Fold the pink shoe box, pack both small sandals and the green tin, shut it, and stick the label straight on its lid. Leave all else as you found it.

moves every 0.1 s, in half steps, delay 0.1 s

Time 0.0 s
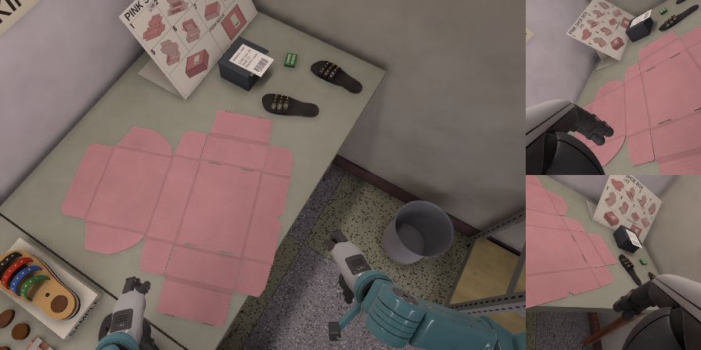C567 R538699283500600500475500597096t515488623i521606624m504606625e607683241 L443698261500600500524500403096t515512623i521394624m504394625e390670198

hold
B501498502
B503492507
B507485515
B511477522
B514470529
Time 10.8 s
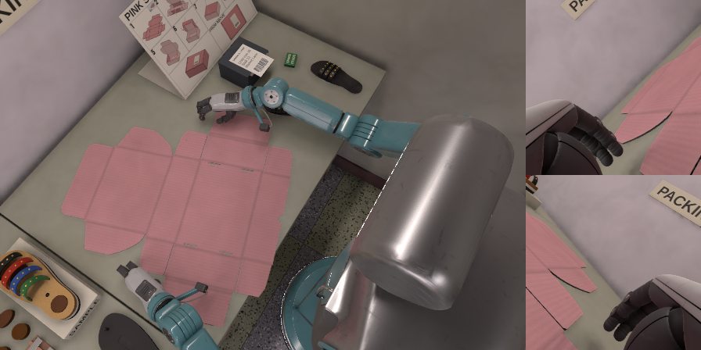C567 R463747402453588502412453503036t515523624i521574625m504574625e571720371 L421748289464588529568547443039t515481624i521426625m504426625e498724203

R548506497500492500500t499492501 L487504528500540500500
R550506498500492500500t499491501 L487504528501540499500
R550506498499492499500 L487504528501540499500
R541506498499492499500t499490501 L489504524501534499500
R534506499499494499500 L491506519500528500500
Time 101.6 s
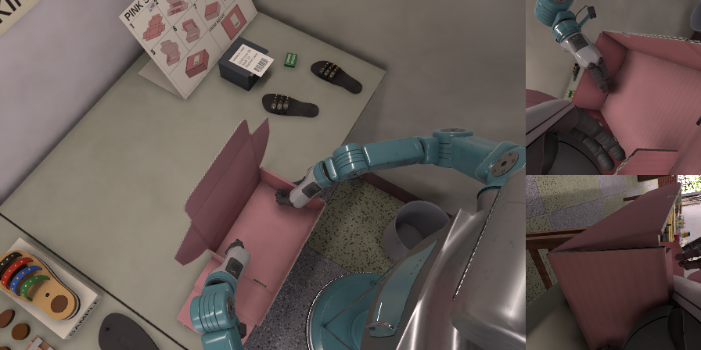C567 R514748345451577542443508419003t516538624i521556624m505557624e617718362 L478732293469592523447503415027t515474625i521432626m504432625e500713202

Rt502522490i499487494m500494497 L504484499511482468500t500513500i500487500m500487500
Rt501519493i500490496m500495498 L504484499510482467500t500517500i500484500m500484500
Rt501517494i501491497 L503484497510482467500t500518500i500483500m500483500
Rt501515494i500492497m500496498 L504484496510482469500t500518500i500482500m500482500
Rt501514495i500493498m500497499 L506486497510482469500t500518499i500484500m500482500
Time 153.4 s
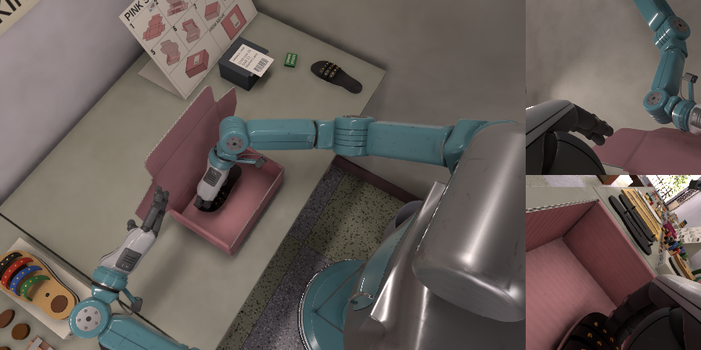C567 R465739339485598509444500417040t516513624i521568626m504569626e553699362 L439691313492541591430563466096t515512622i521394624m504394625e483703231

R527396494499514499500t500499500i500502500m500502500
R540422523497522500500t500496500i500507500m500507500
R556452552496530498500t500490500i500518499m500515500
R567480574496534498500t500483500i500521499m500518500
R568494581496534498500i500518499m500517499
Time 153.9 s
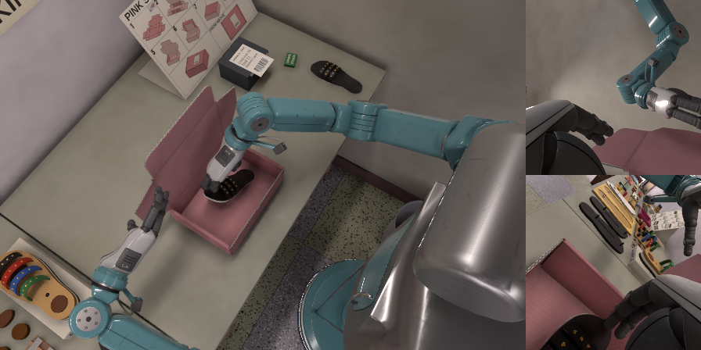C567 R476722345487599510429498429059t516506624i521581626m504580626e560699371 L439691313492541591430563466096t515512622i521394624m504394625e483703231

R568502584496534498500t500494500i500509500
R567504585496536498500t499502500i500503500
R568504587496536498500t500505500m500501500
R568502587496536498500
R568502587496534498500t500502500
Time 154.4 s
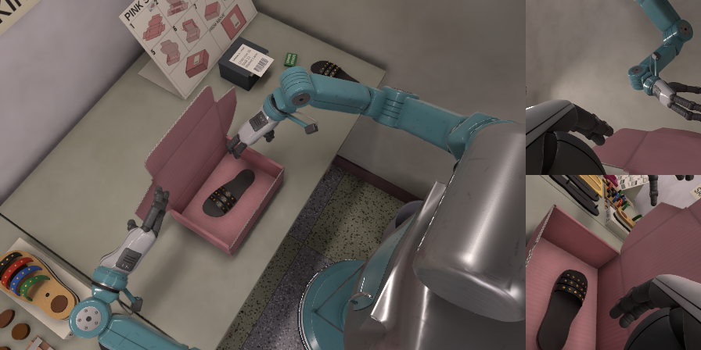C567 R494722368491599510410496456079t515499625i521594625m504593625e581704383 L439691313492541591430563466096t515512622i521394624m504394625e483703231

R567504585496534498500
R565508587496536498500
R564510588496536498500
R562514589496536498500
R561516588496536498500
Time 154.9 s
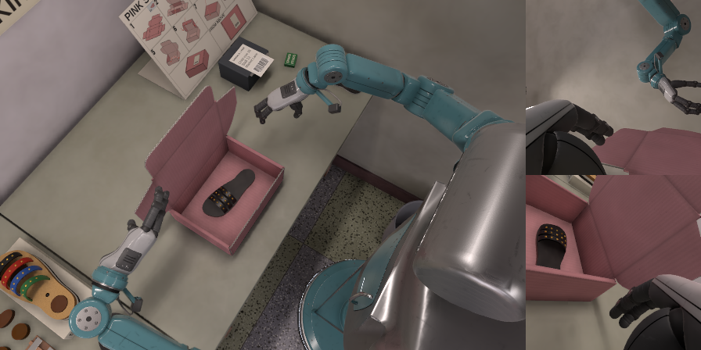C567 R513724393495600507401496490078t515501625i521594625m504593625e606703390 L439691313492541591430563466096t515512622i521394624m504394625e483703231

R561518591496536498500
R561516591496534498500
R561516591496534498500
R561516591497536500500
R561516588497536500500
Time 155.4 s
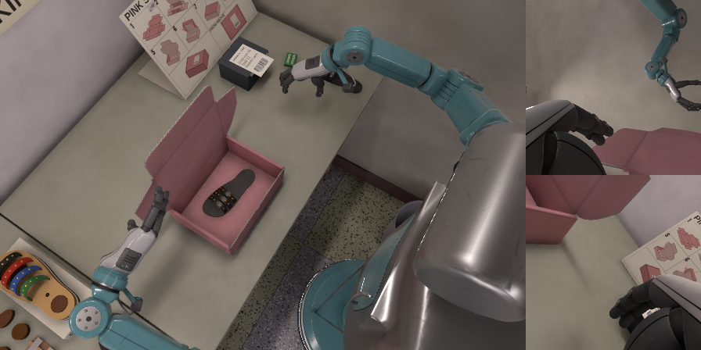C567 R530728417498600504403497523078t515501625i521594625m504593625e621699391 L439691313492541591430563466096t515512622i521394624m504394625e483703231

R561516588497536497500
R561516591497536497500
R561516591496536498500
R561516591497536500500e511498498
R557516583497534500500
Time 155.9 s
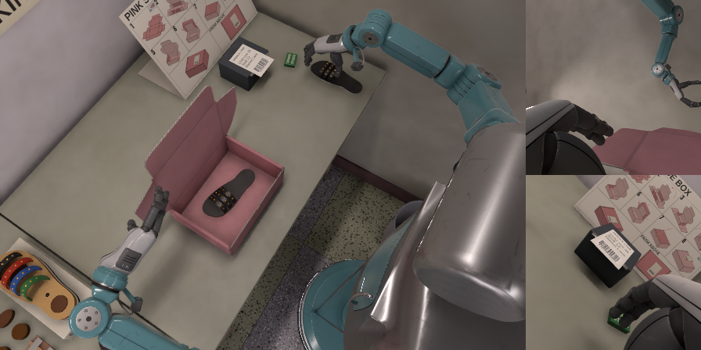C567 R544732438499600501414499550078t515501625i521594625m504593625e627697391 L439691313492541591430563466096t515512622i521394624m504394625e483703231

R536512551499520499500
hold
R501498501
hold
R500504500t500502500i500496500m500497500
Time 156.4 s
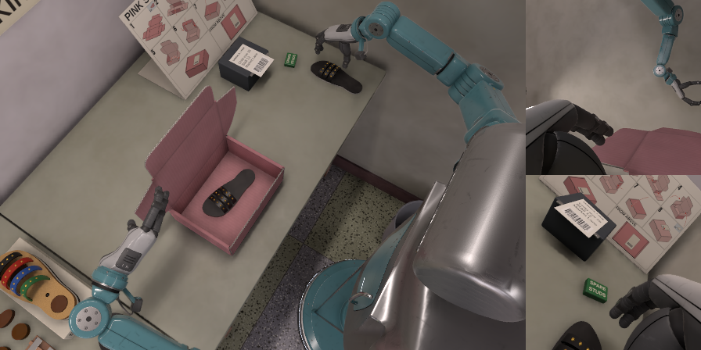C567 R551734447500600500420500561078t515501625i521594625m504593625e628696391 L439691313492541591430563466096t515512622i521394624m504394625e483703231

R499518501t500504500i500494500m500495500
R499534501t500504500i500494500m500495500
R500542500t500504500i500494500m500495500
R500544500t500504500i500494500m500495500
R500544500t499504500i500494500m500495500
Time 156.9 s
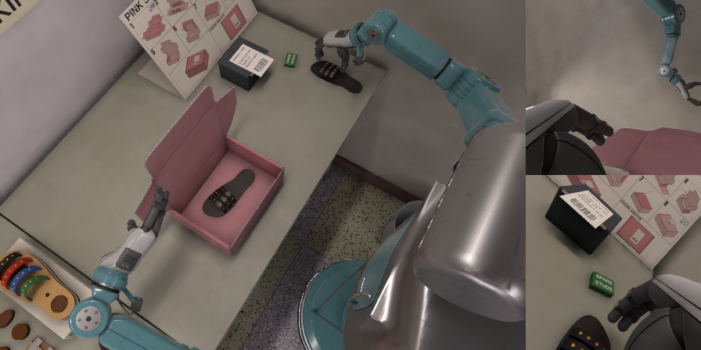C567 R551742447500600500420500560065t516506625i521585625m504586625e627699389 L439691313492541591430563466096t515512622i521394624m504394625e483703231

R500542500t499504500i500495500m500495500
R500526500t500504500i500495500m500495500
Rt500504500i500495500m500495500
R500500500t500504500i500495500m500495500
Rt500504500i500495500m500495500
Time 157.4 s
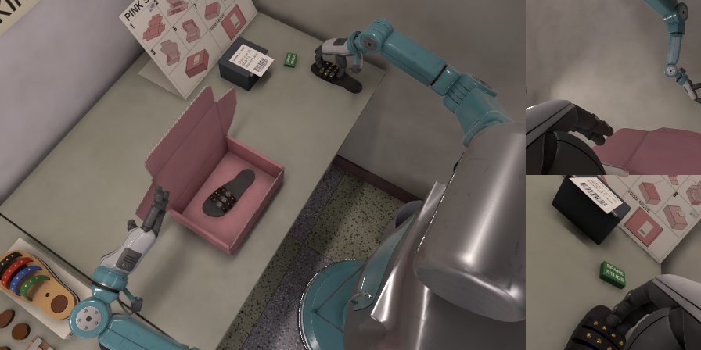C567 R551748447500600500420500560051t515511625i521577625m504578625e626701388 L439691313492541591430563466096t515512622i521394624m504394625e483703231

Rt500504500i500495500m500495500
Rt500504500i500496500m500495500
Rt500499500i500501500m500495500
Rt500501500i500499500m499500500
Rt500507499i500496499m500499499
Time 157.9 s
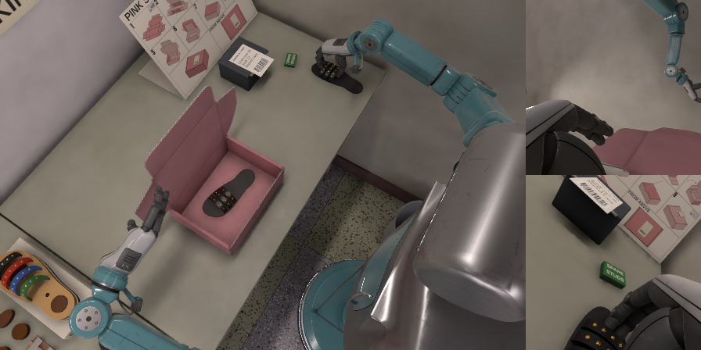C567 R551748447500600500420500560046t515513625i521574625m504573625e626701388 L439691313492541591430563466096t515512622i521394624m504394625e483703231

Rt501515498i500492499m500498499
Rt501518497i500490498m501495498
Rt501515498m500495499
Rt501514498i499488498m500493499
hold
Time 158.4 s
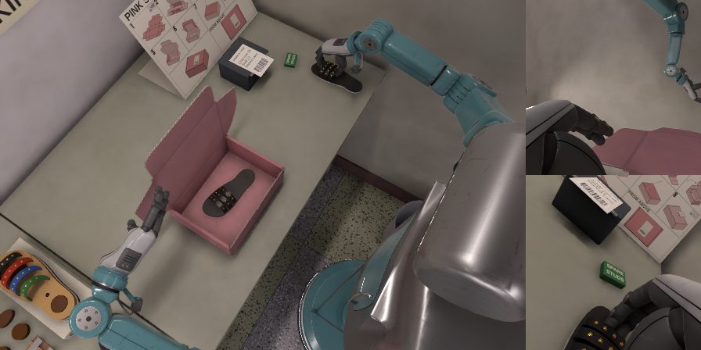C567 R551748447500600500420500560038t515519624i521572625m504573625e626701388 L439691313492541591430563466096t515512622i521394624m504394625e483703231

R499492499
R492460488500492500500
R483426472500480500500
R469420448500472500500
R458434427500466500500
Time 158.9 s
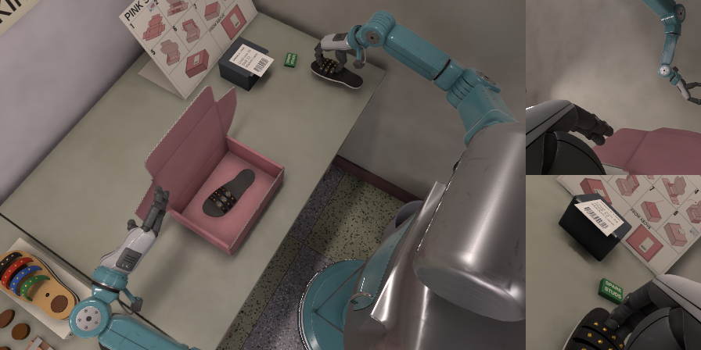C567 R547736442500600501414500551037t515519624i521570625m504571625e627698390 L439691313492541591430563466096t515512622i521394624m504394625e483703231

R452446417499464499500
R450450415499464499500
R449454414497464500500
R448460413499464501500
R445472410499464501500
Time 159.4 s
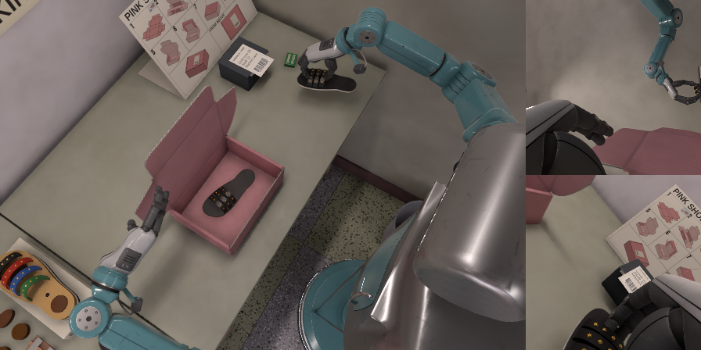C567 R535724422500600500403500523037t515519624i521570625m504571625e624696392 L439691313492541591430563466096t515512622i521394624m504394625e483703231

R445484407500464500500
R444492405500464500500
R444498405499464501500
R444500405497464500500t500513498
R444500405499464499500
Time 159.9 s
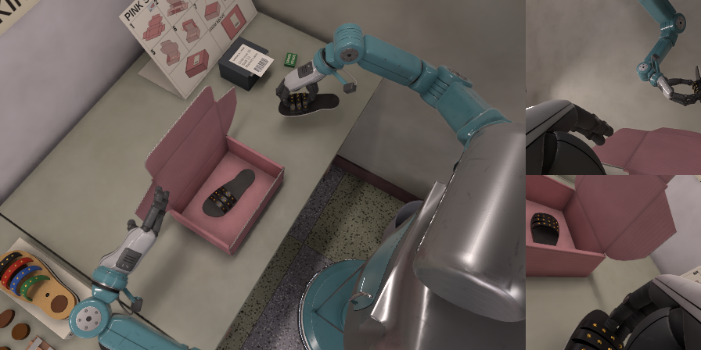C567 R519721394500600500401500487036t515519624i521570625m504571625e608700392 L439691313492541591430563466096t515512622i521394624m504394625e483703231

R444498405500464500500
R444498405499466501500
R444500405499466501500
R444500405500464500500
R444500405500464500500
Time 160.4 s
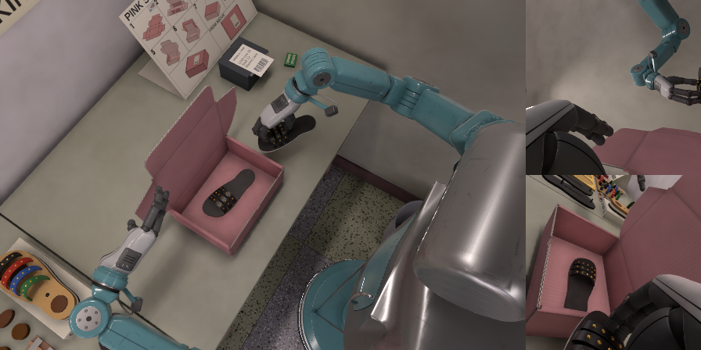C567 R505721372500600500409500459036t515519624i521570625m504571625e593703388 L439691313492541591430563466096t515512622i521394624m504394625e483703231

R444500405500464500500
R444500405499466501500
R445498407499466501500
R445498407500464500500
R444498405500464500500
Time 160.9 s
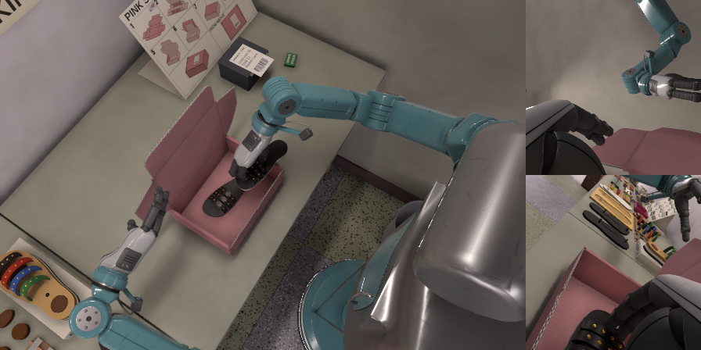C567 R489721344500600500429500429036t515519624i521570625m504571625e567701377 L439691313492541591430563466096t515512622i521394624m504394625e483703231

R444500405500466500500
R448500413500468500500
R467498443499480501500
R490498480500492503500
hold
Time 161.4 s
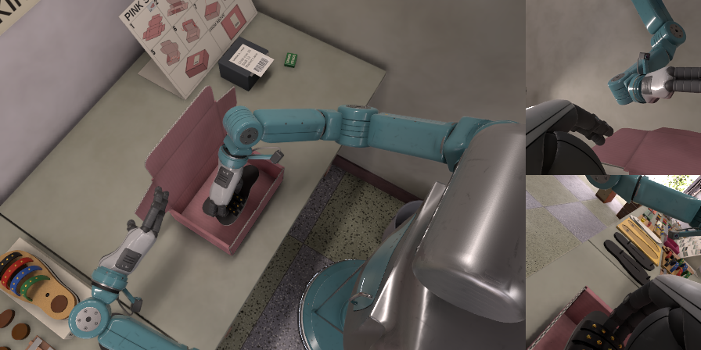C567 R479721327500600500447500415036t515519624i521570625m504571625e553696366 L439691312492541591430563466096t515512622i521394624m504394625e483703231

R500500503
hold
hold
R505542493490502504500
R509586486480504508500
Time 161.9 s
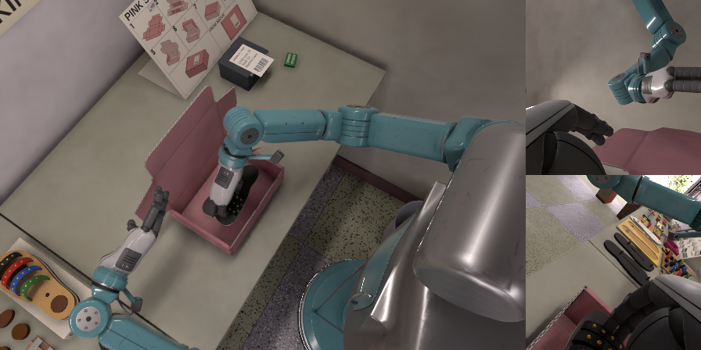C567 R479724326499600498446497416036t515519624i521570625m504571625e555699365 L439691312492541591430563466096t515512622i521394624m504394625e483703231

R512604484484508506500
R511594482493508504500
R508576488499506501500
R503554497
R497528508500498500500
